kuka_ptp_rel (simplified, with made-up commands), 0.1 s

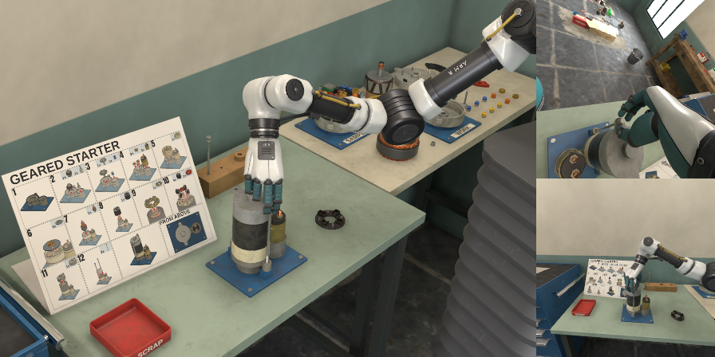R joints 32 25 83 57 -98 -57, 526 -305 205, 1 -1 -100, 44 90 -1, 16, tips 15 31 124, 24 62 126, 6 62 125, -10 40 66, -21 39 59. Torso joints 449. Base. Camera 1197 760 1107, -44 -71 -56, -86 50 5

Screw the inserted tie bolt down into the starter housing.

PTP_REL {A1 2.45, A2 -0.79, A3 -3.80, A4 -0.37, A5 -2.98, A6 -5.86}
